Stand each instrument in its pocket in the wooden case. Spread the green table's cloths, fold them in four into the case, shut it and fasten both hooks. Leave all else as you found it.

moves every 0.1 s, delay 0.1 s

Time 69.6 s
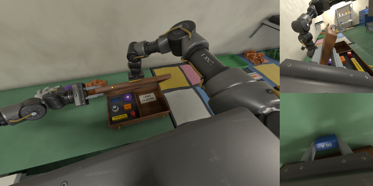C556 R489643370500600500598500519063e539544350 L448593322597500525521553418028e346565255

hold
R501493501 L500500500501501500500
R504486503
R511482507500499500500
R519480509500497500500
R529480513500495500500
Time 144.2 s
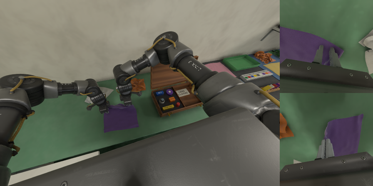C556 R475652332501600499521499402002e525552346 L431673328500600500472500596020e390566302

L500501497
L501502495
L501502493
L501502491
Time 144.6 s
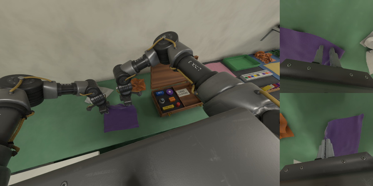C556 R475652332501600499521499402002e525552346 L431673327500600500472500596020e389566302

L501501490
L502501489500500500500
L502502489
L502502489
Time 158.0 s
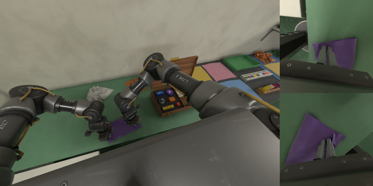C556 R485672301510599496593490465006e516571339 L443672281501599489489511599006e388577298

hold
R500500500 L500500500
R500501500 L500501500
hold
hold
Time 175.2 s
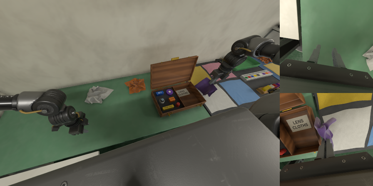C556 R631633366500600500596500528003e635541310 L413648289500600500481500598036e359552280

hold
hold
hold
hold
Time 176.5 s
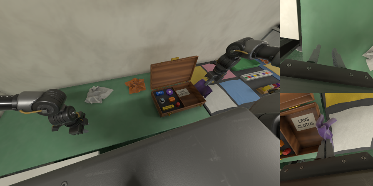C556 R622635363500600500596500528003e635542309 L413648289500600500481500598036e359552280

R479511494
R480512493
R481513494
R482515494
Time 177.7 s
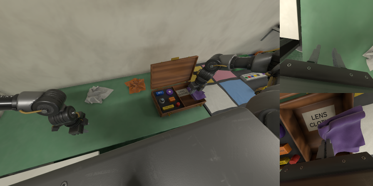C556 R599654357500600500596500528003e630548317 L413648289500600500481500598036e359551280

R484518495
R484517495
R484516495
R483516496
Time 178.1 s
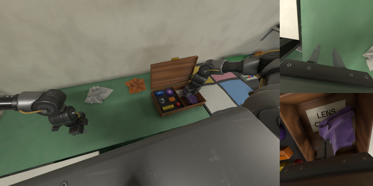C556 R592662355500600500596500528003e626553320 L413648289500600500481500598036e359552280

R485514495
R487511496
R490508497
R492506498
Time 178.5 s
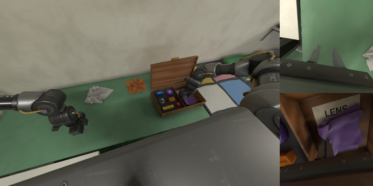C556 R586668353500600500596500528003e622557324 L413648289500600500481500598036e359552280

hold
R499500500
hold
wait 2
R500500499500500500517
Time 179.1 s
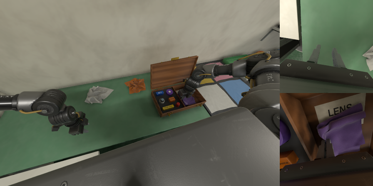C556 R585669353500600500596500528003e621558325 L413648289500600500481500598036e359552280

hold
hold
hold
hold
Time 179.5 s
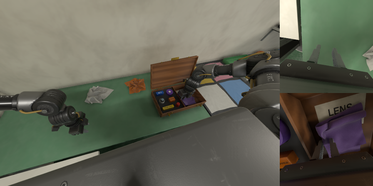C556 R585669353500600500596500528020e621558325 L413648289500600500481500598036e359552280

hold
R500498500
R500496500
R500491500
R500484500
R500475500
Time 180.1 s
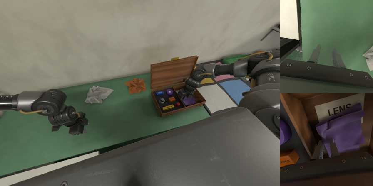C556 R585667353500600500596500528020e622557324 L413648289500600500481500598036e359552280

R499467500
R500463500
R500464500
R500470499
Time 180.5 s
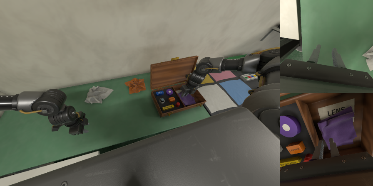C556 R585654353500600501596500528020e626551321 L413648289500600500481500598036e359552280

R500479500
R500489500
R500496500e499496502
Re499496501
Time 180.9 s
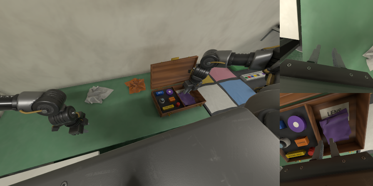C556 R585645353500600500596500528020e628548320 L413648289500600500481500598036e359552280

hold
hold
R501501500500502500489
R502501501500504500500
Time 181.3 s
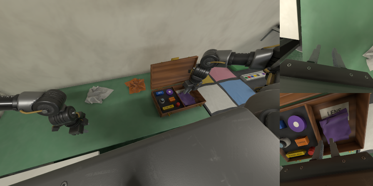C556 R585645353500600500596500528020e627547320 L413649289500600500481500598036e359552280

R503501503500506500500
R503501504500508500500
R504502504500510500500
R504502504500511500500
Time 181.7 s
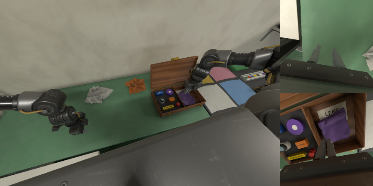C556 R586645354500600500598500519008e627547320 L413649289500600500481500598036e359552280

R505502505500511500500
R505502505500511500500
R505502504500512500500
R505502504500512500500
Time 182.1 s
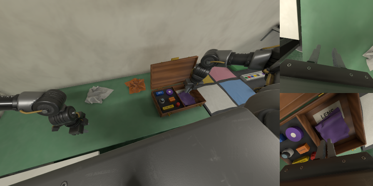C556 R588646356500600500600500503008e627548320 L413649289500600500481500598036e359552280

R505502505500512500500
R505502505500512500500
R505502505500511500500
R505502505500511500500
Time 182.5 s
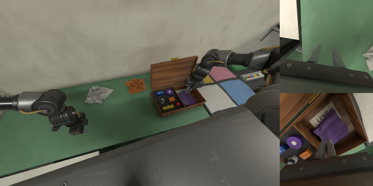C556 R590647358500600500599500485008e627549320 L413649289500600500481500598036e359552280

R505502505500512500500
R505502504500512500500
R506502504500511500500
R506502504500511500500
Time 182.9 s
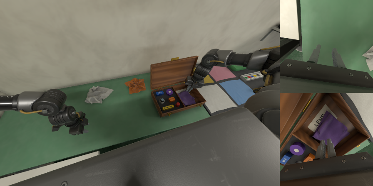C556 R592648360500600500595500469008e627549320 L413649289500600500481500598036e359552280

R505502505500512499500
R505502505500512499500
R505502505500512500500
R505502505500512500500
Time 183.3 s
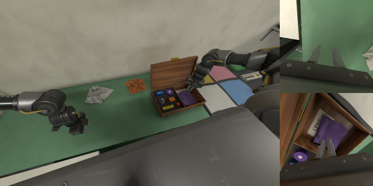C556 R595649362500600500588500453008e627550320 L413649289500600500481500598036e359552280

R505502504500511500500e499498501
R505503504501511500500
R504504504501512500500
R503505504500512500500
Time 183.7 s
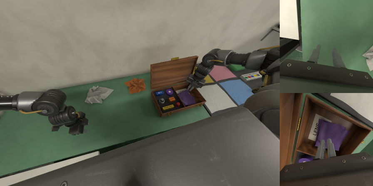C556 R597650364500600500579500439008e627550320 L413648289500600500481500598036e359552280

R503507504500512500500
R503507504500511500500
R503507504500511500500
R503507504500512500500
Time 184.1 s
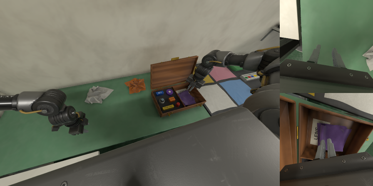C556 R598653365500600500567500426008e626551321 L413648289500600500481500598036e359552280

R503508503500512500500
R503507503500511500500
R503507503500512500500
R503507504500512500500
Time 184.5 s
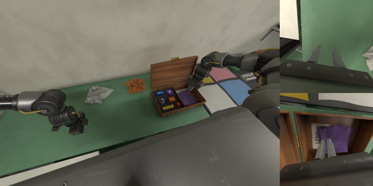C556 R600656367500600500553500415008e625553322 L413648289500600500481500598036e359552280

R503507504500511500500
R503507504500511500500
R503506503500510500500
R502506502500509500500
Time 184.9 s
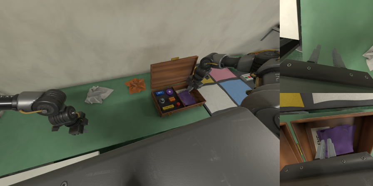C556 R601659369500600500538500407008e623555323 L413648289500600500481500598036e359552280

R502504502501507500500
R501502502501505500500
hold
R500501500
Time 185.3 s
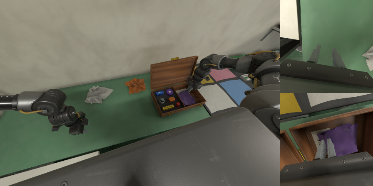C556 R602661370500600500528500404008e623557323 L413648289500600500481500598036e359552280

hold
hold
R499504501
R499508502499500499500
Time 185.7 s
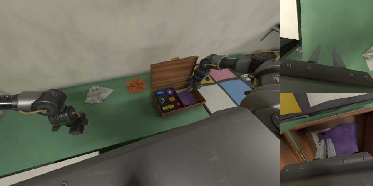C556 R602661370500600500527500404008e623557323 L413648289500600500481500598036e359552280

R499511503
R499511503
R500509500
R500507497
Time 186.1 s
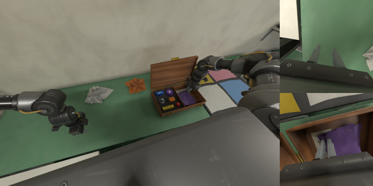C556 R602665371500600499527499404008e620559325 L413648289500600500481500598036e359552280

R501506495
R502506494
R502505494
R502505495
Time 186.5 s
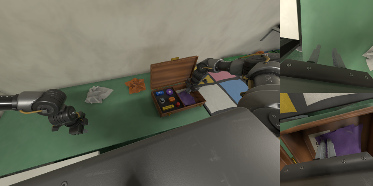C556 R602668369500600499527499404008e621561325 L413648289500600500481500598036e359552280

R501504495
R501502495
hold
R501500499
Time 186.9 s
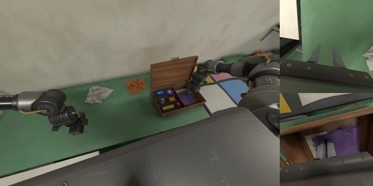C556 R602670367500600499527499404008e622561324 L413648289500600500481500598036e359552280

Re499496501
hold
hold
hold
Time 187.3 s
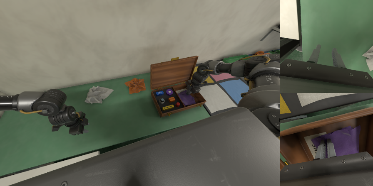C556 R603670367500600499527499404008e621561324 L413649289500600500481500598036e359552280

R500499500501499500522
R499499501
R499500501
R499501501
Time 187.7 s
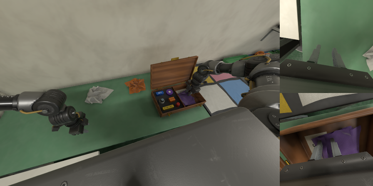C556 R602670367500600500528500404030e622561324 L413649289500600500481500598036e359552280

R500503500
R500504500
R500503500
hold
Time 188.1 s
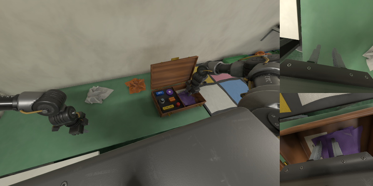C556 R602671367500600500528500404030e621561324 L413649289500600500481500598036e359552280

hold
hold
hold
R500501500
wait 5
R501501498500500501524
R502501493
R502501491
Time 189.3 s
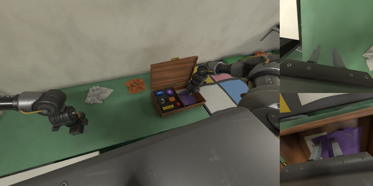C556 R603671367500600500528500404032e622561324 L413649289501600500481500598036e360552280

R502501493
hold
R500502499499501500500
hold
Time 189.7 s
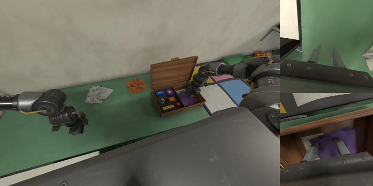C556 R603671365500600500528500404054e623561322 L413649289500600500481500598036e359552281

R500501499500500500500
hold
hold
hold
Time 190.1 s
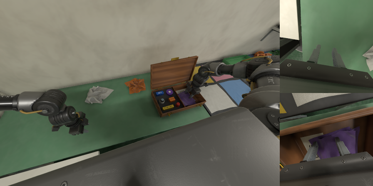C556 R603671364500600500528500404054e623561322 L413649289500600500481500598036e359552281

R500495500 L501500504500499500496
R500487499 L503500508
R500476500 L505501513500498500500
R500468499 L506501517500498500500
R496460498 L507502522500497500500
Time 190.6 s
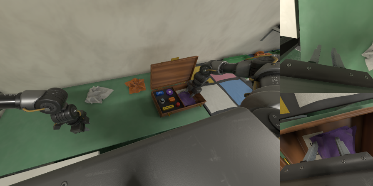C556 R603666364500600500528500404054e625559321 L414649292500600500479500598032e361552282

R491458496 L508502525500497500500
R479464492 L509502527500497500500
R468475486 L509502527500497500500
R460485482 L508502527500496500500
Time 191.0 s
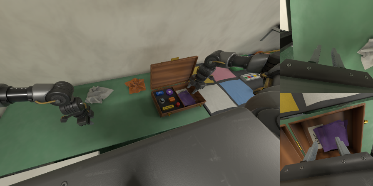C556 R599650362500600501528501404054e629552318 L418650302500600500475500597032e366552287

R457492481e488497514 L508502526501496500500
R455495481 L508502526501496500500
R455495481 L509502527500497500500
R455495480 L509502527500497500500e518499514
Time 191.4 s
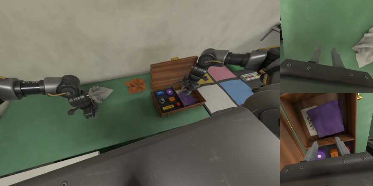C556 R581645355500600501528501404054e625550322 L421650313500600500470500595032e372553293

R456495480 L509502527500497500500
R456495481 L508502526501496500500
R455495481e467493526 L509502526501496500500
R455496481e463489527 L508502526500497500500
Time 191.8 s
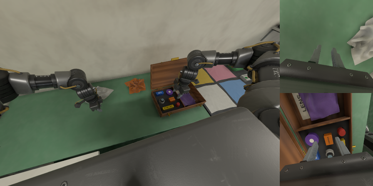C556 R562643347500600501528501404054e616551330 L425652325500600500465500594032e379553298

R456497482e458493526 L508502527500497500500
R455499482e453494525 L509502527501497500500
R454501483e450494524 L509502527501496500500
R454501485 L509502526500496500500
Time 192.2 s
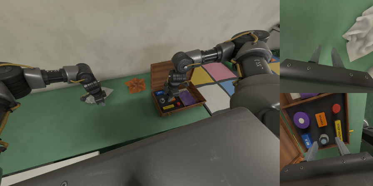C556 R543641339500600500528500404054e598547342 L429652336500600500461500592032e387554303

R454502483 L509503525500497500500
R454502484 L509502527501497501500
R455502484 L508502527501496501500
R454502484e445497508 L509502527500496500500
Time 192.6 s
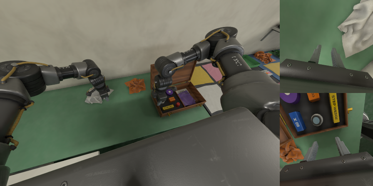C556 R524643332500600500528500404054e576549349 L433653347500600500456500590032e397556307

R455502484e443492504 L508502526500497500500
R460501486e452495501 L507502523501497500500
R467501489 L506501519
R474501491 L506501515501498500500
